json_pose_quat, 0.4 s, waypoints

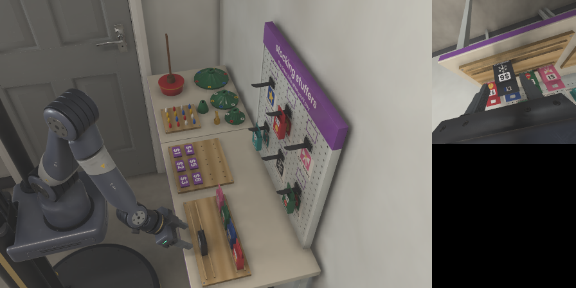R 415 -196 97, 64 -2 -77, 3 100 0, 65. Base. Camera 336 -869 1177, 18 68 -71, 97 -26 0
{"arm": {"position": [0.415, -0.196, 0.097], "rotation": [0.339, 0.013, 0.941, -0.004], "gripper": 0.065}, "base": [0.000, 0.000, 0.000]}

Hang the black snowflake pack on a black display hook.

{"arm": {"position": [0.457, -0.197, 0.046], "rotation": [0.341, 0.011, 0.940, -0.008]}}
